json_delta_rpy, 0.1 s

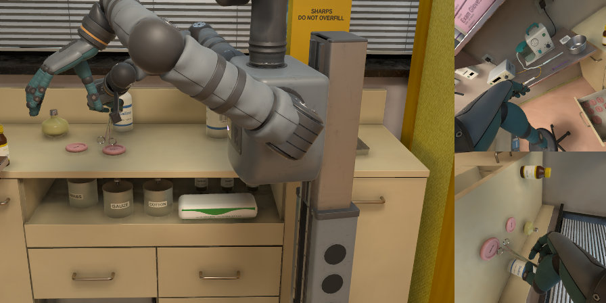R 355 -498 134, -33 -72 -60, 93 -37 -7, 0, tips 18 35 107, 19 55 107, 6 45 63, -10 43 56, -22 42 51. L 438 -46 277, 0 0 -100, -100 0 0, 96, tips 15 12 123, 21 -106 124, 4 -106 125, -13 -107 122, -28 -104 102. Camera 358 1012 569, -21 -91 -35, -98 21 2

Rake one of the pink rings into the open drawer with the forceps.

{"right": {"position": {"x": 7.3, "y": 21.7, "z": -0.2}}, "left": {"position": {"x": 0.0, "y": 0.1, "z": 0.0}}}
